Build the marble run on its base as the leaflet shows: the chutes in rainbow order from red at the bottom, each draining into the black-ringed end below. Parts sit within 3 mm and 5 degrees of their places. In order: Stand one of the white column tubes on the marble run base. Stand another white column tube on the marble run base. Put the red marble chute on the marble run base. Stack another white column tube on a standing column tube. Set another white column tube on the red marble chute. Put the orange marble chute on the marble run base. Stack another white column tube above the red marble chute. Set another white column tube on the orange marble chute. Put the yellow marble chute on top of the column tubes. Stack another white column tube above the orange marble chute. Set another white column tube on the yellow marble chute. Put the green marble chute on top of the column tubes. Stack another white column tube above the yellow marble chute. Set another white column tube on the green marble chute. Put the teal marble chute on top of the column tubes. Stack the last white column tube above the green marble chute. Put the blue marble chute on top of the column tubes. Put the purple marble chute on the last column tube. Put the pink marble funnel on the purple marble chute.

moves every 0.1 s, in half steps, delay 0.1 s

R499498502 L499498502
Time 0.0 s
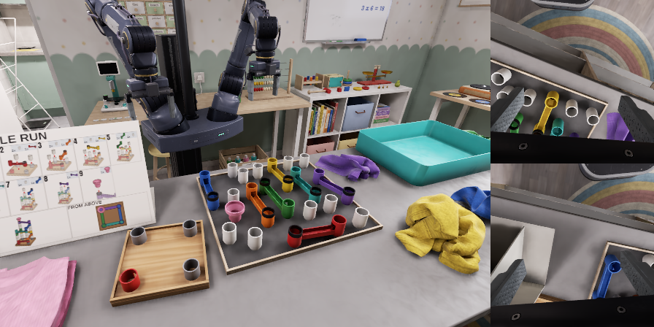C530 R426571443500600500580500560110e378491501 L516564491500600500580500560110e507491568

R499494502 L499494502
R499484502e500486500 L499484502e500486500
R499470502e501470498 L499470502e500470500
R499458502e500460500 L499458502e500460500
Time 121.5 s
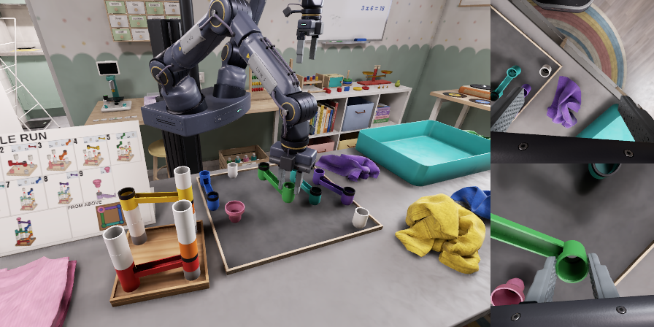C530 R529601395500600500587500451035e493500439 L554532498500600500555500583110e523461563

R472452488499464502500
R471454487501464503500
R471454487502464501500
R469454487500464500500
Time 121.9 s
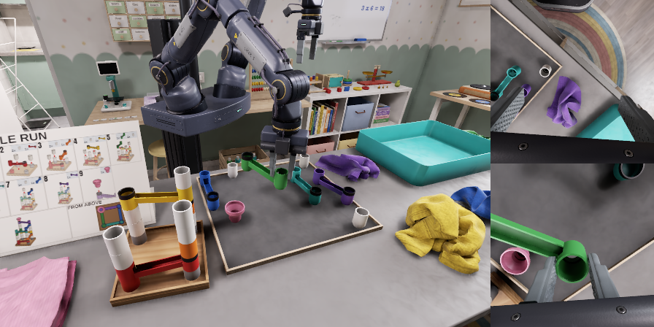C530 R522589393500600500597500476035e485491439 L554532498500600500555500583110e523461563

R471454487500462500500
R471452487499462502500
R471454487499464502500
R470454489502466501500
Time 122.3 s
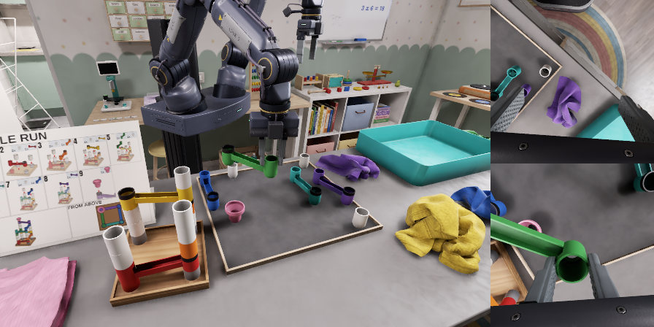C530 R515578391500600500600500505035e476483438 L554532498500600500555500583110e523461563

R469454487502464501500
R467456486499464502500
R464458487499464502500
R460460486500464500500
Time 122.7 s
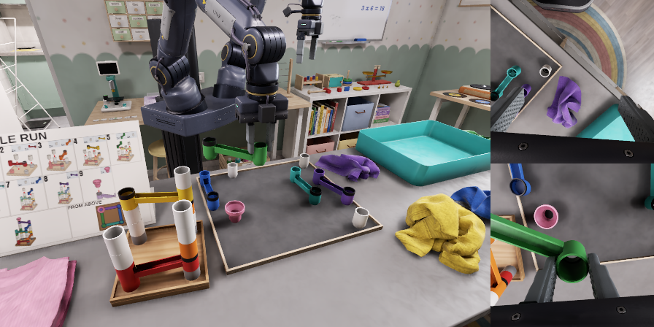C530 R507568389500600500595500532035e468477439 L554532498500600500555500583110e523461563

R459464485500464500500
R455468484499464502500
R453472483499464502500
R451476482501464503500
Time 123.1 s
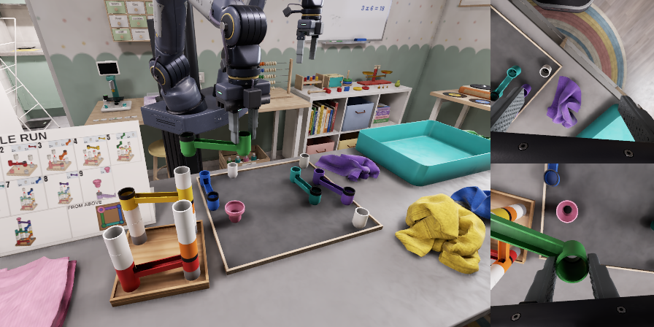C530 R497560386500600499582500557035e458473439 L554532498500600500555500583110e523461562

R450480484502464501500
R447484483500462500500
R445490482499462502500
R445494482499464502500
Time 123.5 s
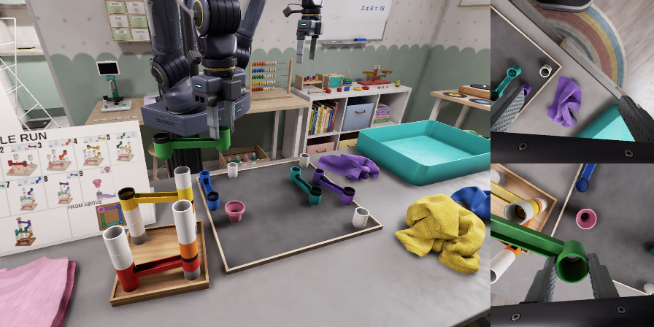C530 R484556383500600500563500578035e450470439 L554532498500600500555500583110e523461562

R445496480500464500500
R445500480500464500500
R445500482499464502500
R446500485499464502500
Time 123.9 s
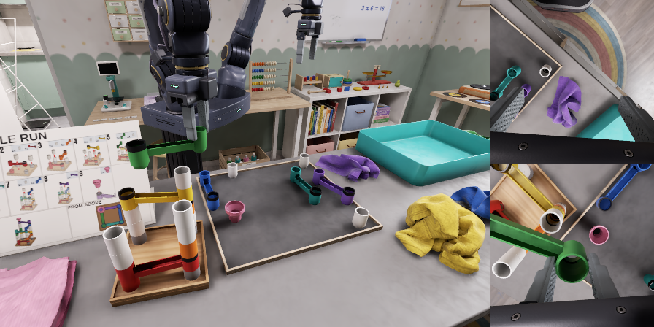C530 R472555379500600500539500592035e443469439 L554532498500600500555500583110e523461562

R447500483500464500500
R443502482500462500500
R445502482499464502500
R445500482499464502500
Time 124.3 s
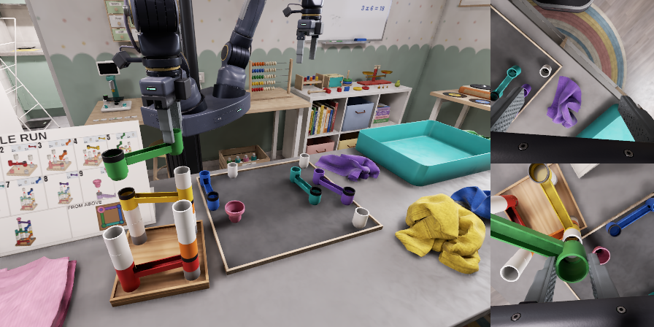C530 R459555376500600500512500599035e438469439 L554532498500600500555500583110e523461562

R445500482499462502500
R447500483500464500500
R445500482500464500500
R445502482500464500500
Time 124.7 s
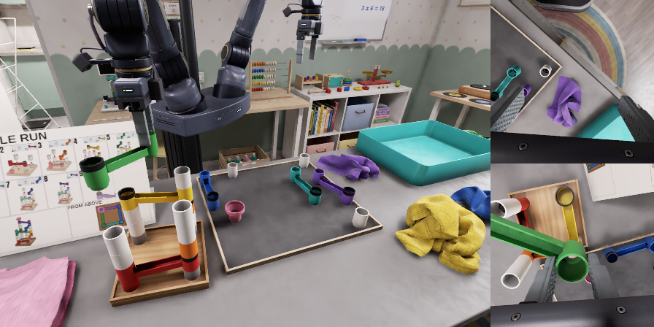C530 R446555372500600500484500599035e433469439 L554532498500600500555500583110e523461562

R445504482499464502500
R447510483499464502500
R458528487499462502500
R472546490500462500500
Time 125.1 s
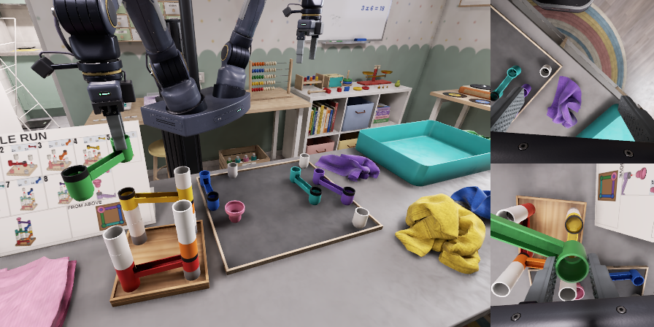C530 R434557369500600500457500590035e430470437 L554532498500600500555500583110e523461562

R487556495500462500500
R499558497500466500500
R503550499499476502500
R503540499499486502500
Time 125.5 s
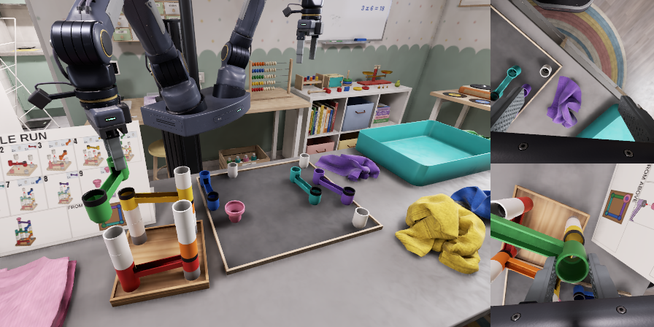C530 R431569368500600500435500576035e429473433 L554532498500600500555500583110e523461562

R504524501
R503508499
R503500499
hold
R503500499501500498500
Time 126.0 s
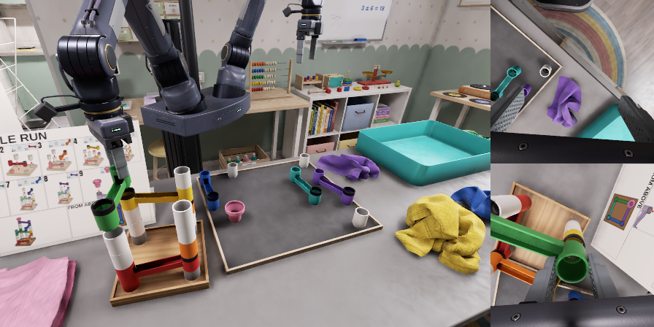C530 R431573368499600500432500573035e429475431 L554532498500600500555500583110e523461562

hold
R504508499
R504522501
R504528501
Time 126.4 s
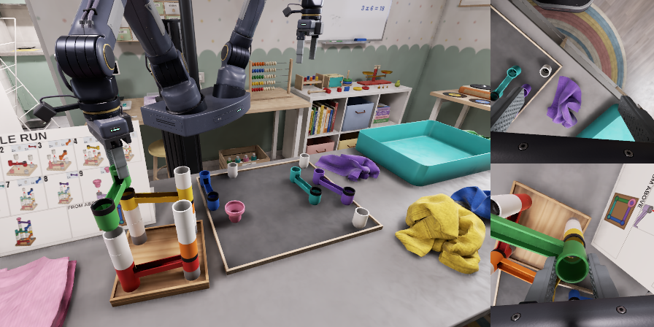C530 R431574368500600500432500573035e429476430 L554532498500600500555500583110e523461562

R502524501
R502518501
R503516499
R503512497
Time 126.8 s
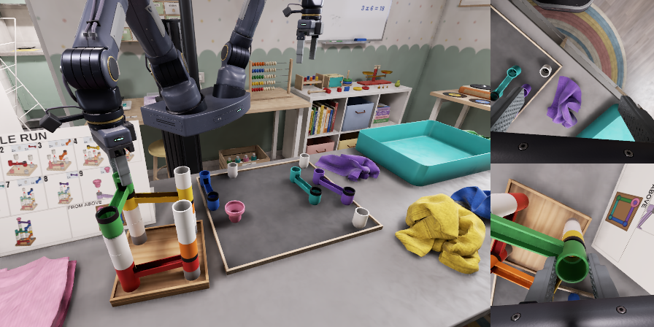C530 R431578368500600500432500573035e429477429 L554532498500600500555500583110e523461562

R503512499
hold
hold
R504502499500500500500
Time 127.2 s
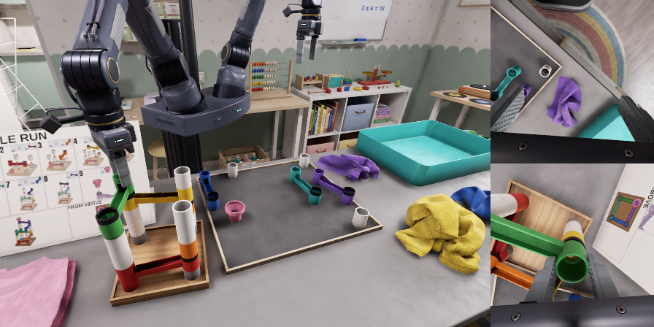C530 R431578368501600500432501573035e429477429 L554532498500600500555500583110e523461562

hold
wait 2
R503502499500500500513
hold
hold
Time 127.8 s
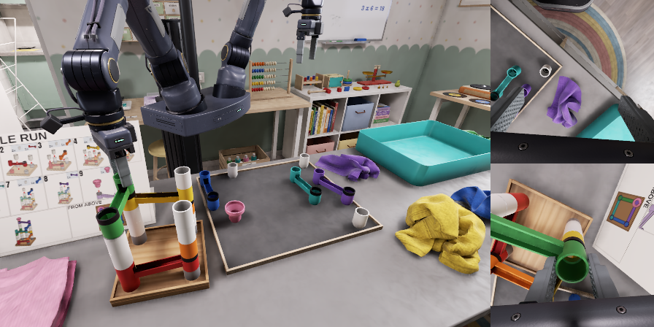C530 R431578368501600500432501573035e429477429 L554532498500600500555500583110e523461562

hold
hold
hold
R503500499
R503484499
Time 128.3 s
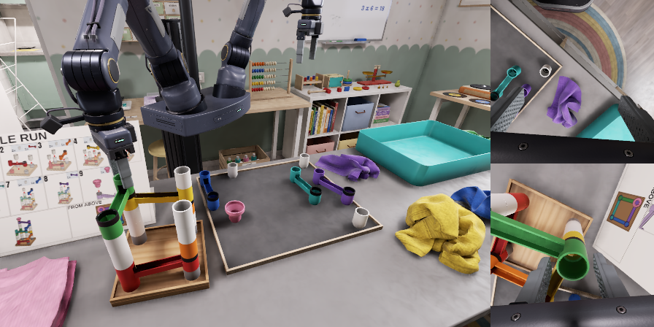C530 R431578368501600500432501573048e429477429 L554532498500600500555500583110e523461562

R504462501
R526454518
R554458539503502499504
R574474554505502498500
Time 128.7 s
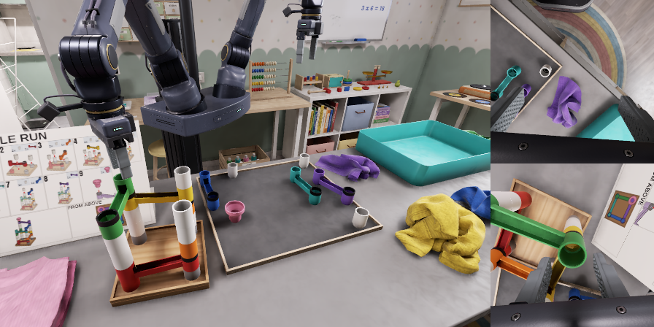C530 R433572370501600499432501573048e429474433 L554532498500600500555500583110e523461562

R582492561505502498500
R589504566503502497500
R591510567503502497500
R587514565504502495500
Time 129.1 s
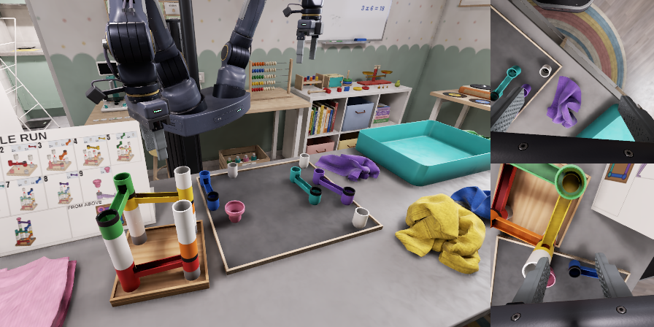C530 R452568385503600502433501574052e431468441 L554532498500600500555500583110e523461562

R587518565504502495500
R588524563503502497500
R584530562505502498500
R584534562506502496500
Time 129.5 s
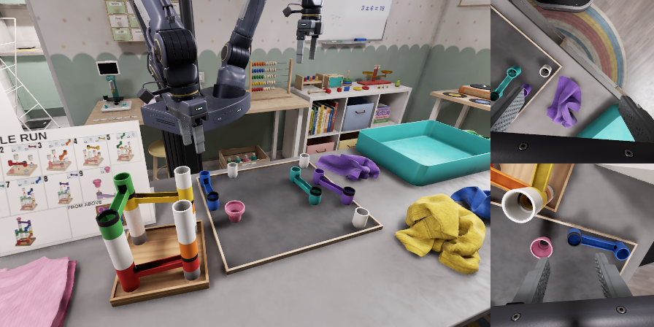C530 R469572398506600504434501575052e434467442 L554532498500600500555500583110e523461562

R586534563504502495500
R586534563
R584532562503500497500
R586534563504502495500
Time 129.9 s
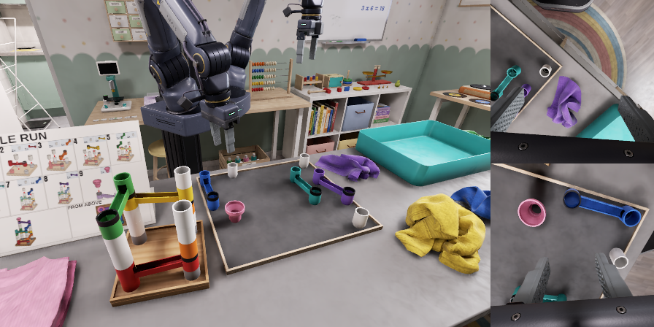C530 R486579412508599507435500576052e442469440 L554532498500600500555500583110e523461562

R585534560504502495500
R586534563504502495500
R584532562504502495500
R584532562504502495500
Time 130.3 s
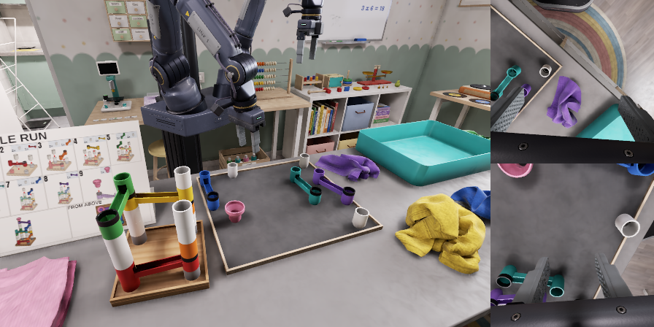C530 R505586427512599509436500577052e454472438 L554532498500600500555500583110e523461562

R587534561
R587534561503502497500
R586534563504502495500
R586536563504502495500
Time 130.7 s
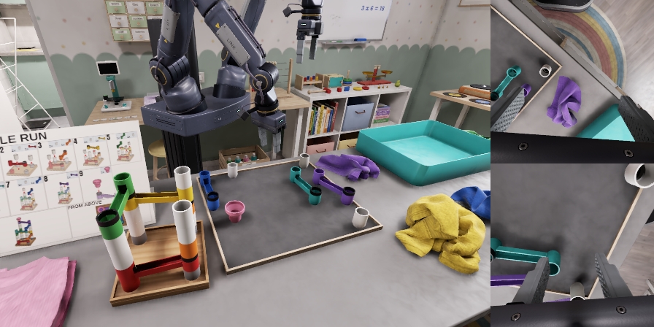C530 R522593441514598512437500578052e469478439 L554532498500600500555500583110e523461562

R585534560502502494500
R586534563502502494500
R584534562
R585534560503502497500
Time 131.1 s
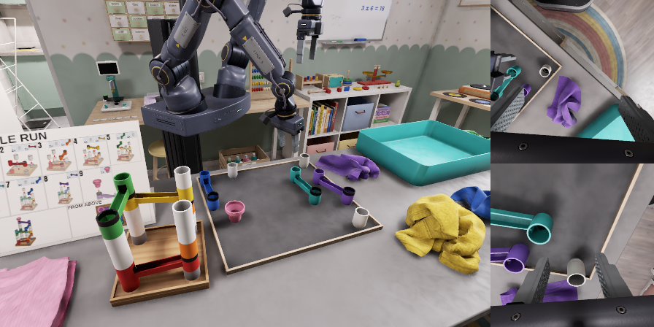C530 R541600455518597513439501579052e485485444 L554532498500600500555500583110e523461562

R585534560504502495500e546512550
R561538543e533508544
R536540524501500498500e520504528
R518530509e505492517
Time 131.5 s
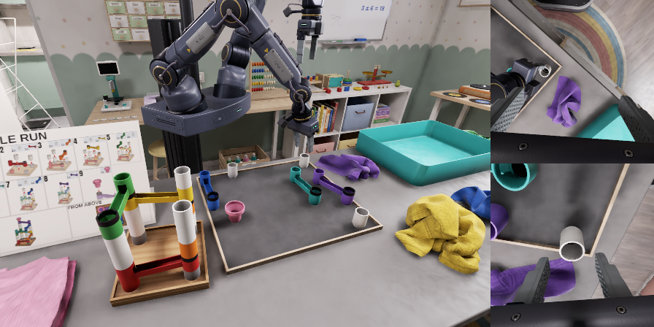C530 R556607468520597515440500580052e498494452 L554532499500600500555500583110e523461563

Re491476514
hold
hold
hold
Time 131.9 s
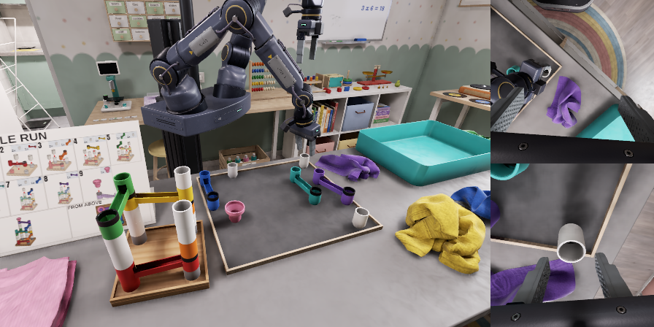C530 R558611469521597515440500580052e500497453 L554532499500600500555500583110e523461563

hold
R503524497
R503542497
R505548498
R505540498
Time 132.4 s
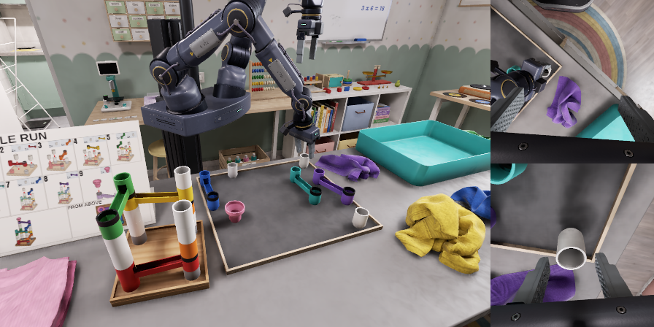C530 R558615469521597515440500580052e502500452 L554532499500600500555500583110e523461563

R503530497
R503516497
hold
hold
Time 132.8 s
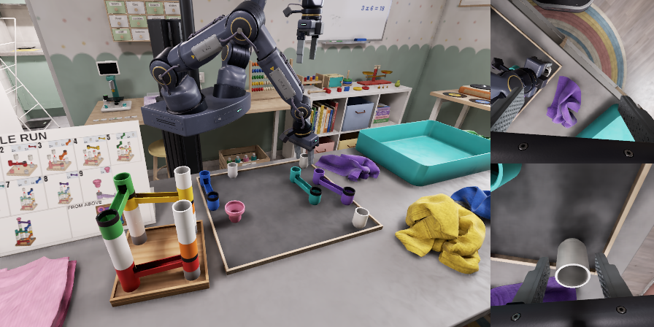C530 R558621469521597515440500580052e504504452 L554532498500600500555500583110e523461563

R504504499500500500478
hold
hold
hold
hold
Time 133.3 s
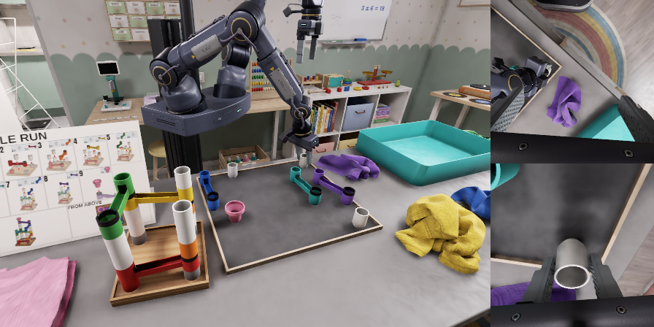C530 R558621469521597515440501580035e504504452 L554532499500600500555500583110e523461563

hold
hold
R503504497500500500495
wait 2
R505478498
R503448497
R494424492500502500500
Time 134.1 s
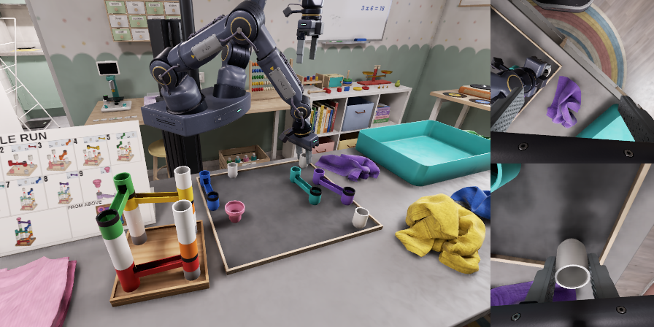C530 R558619469521597515440501580035e503503452 L554532498500600500555500583110e523461563

R484416479502506501500
R462430457502518501500
R442454437499530502500
R433468427499534502500
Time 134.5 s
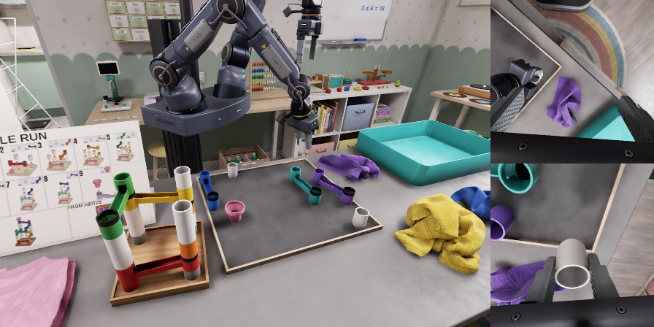C530 R553602464522596514445500584035e493489450 L554532499500600500555500583110e523461563

R431470424500536500500
R431472424500536500500
R428472423499536502500
R428470423501536503500
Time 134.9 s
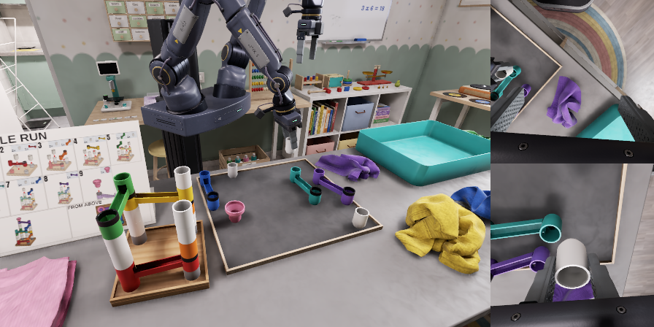C530 R538594448526596507470501595035e479479447 L554532498500600500555500583110e523461562

R431472424502534501500
R430472424500534500500
R430470424499536502500
R429470426499536502500
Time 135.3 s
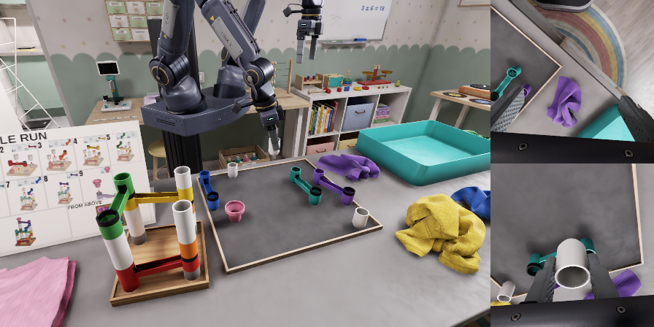C530 R521587432527596501496500600035e465471445 L554532498500600500555500583110e523461562

R428470423499536502500
R428470423500536500500
R428470423500536500500
R429470426499536502500
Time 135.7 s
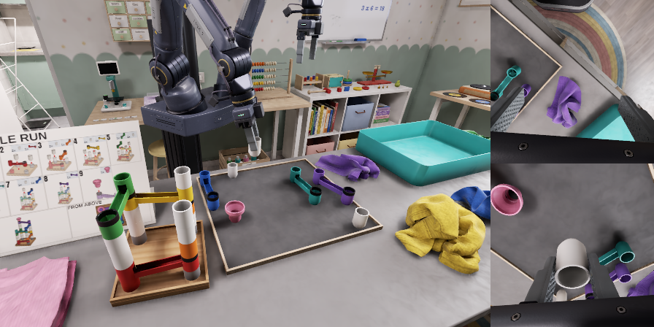C530 R505580415526596494524500597035e452467446 L554532498500600500555500583110e523461562

R430470424499536502500
R426470422499536502500
R427470425499534502500
R426468422500536500500
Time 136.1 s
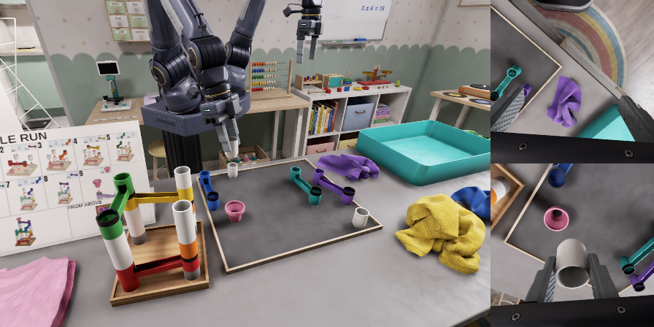C530 R489573399523596487549500587035e444464447 L554532498500600500555500583110e523461562

R427470425500536500500e452484527
R427470425499536502500
R434474430499532502500
R447488445499524502500
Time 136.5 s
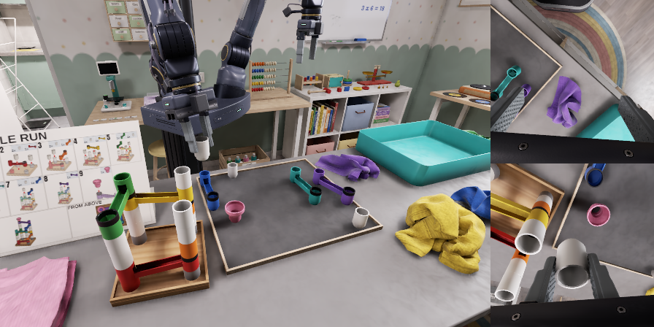C530 R472565383519597482571500570035e440464447 L554532498500600500555500583110e523461562

R467502463500516500500
R487506483498508499500
R498504495
R503502499499500502500
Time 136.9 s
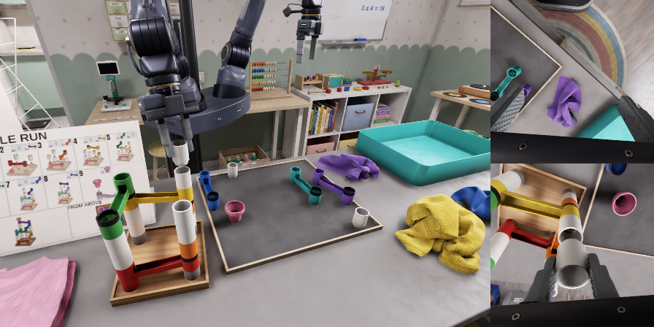C530 R463564375516596479580500560035e440465445 L554532498500600500555500583110e523461562

hold
hold
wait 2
R501500498
R503498499
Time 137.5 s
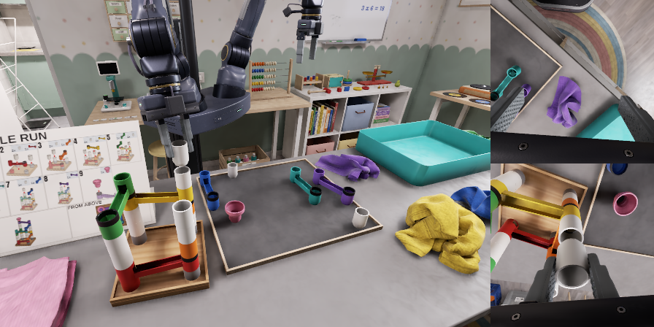C530 R463564375516596479580500560035e440465445 L554532498500600500555500583110e523461562

hold
hold
hold
R501516498
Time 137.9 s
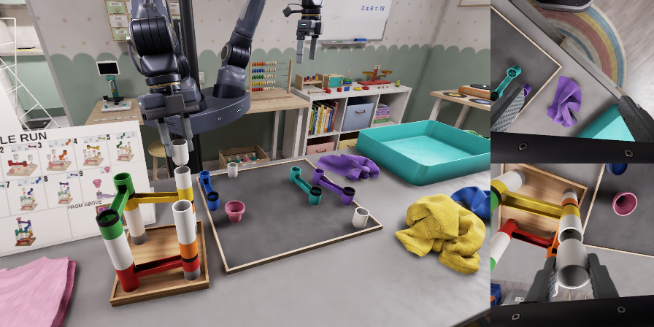C530 R463564375516596479580500560035e440465445 L554532498500600500555500583110e523461562

R501528498
R501528498
R503520497
R503516499
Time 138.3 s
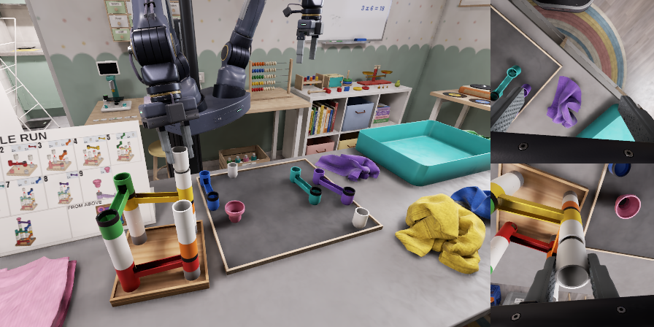C530 R463569375516597479580500560035e441466443 L554532498500600500555500583110e523461562

R501514498
R501508498
R503504499
hold
